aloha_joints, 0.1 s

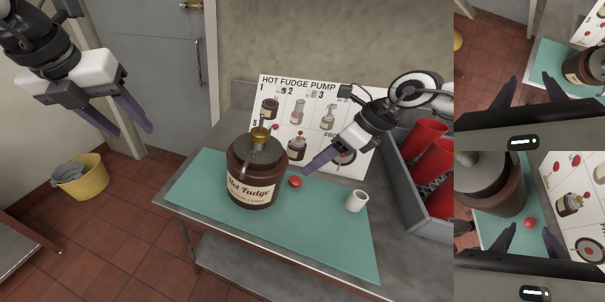R joints 109 51 -111 95 -68 63 -11, 527 -203 120, 15 35 -93, 75 -65 -12, 68. L joints 113 62 -85 117 -84 92 -114, 458 250 260, 38 -8 -92, 14 -98 14, 66. Torso joints 371. Base. Camera 153 8 487, 74 7 -67, 9 -100 0
[1.979, 1.081, -1.479, 2.046, -1.470, 1.599, -1.990, 0.52, 1.897, 0.896, -1.946, 1.656, -1.190, 1.098, -0.186, 0.53, 0.371, 0.000, 0.000, 0.000]

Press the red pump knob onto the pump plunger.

[1.977, 1.081, -1.479, 2.048, -1.472, 1.599, -1.989, 0.52, 1.822, 0.923, -1.938, 1.663, -1.208, 1.021, -0.476, 0.53, 0.371, 0.000, 0.000, 0.000]
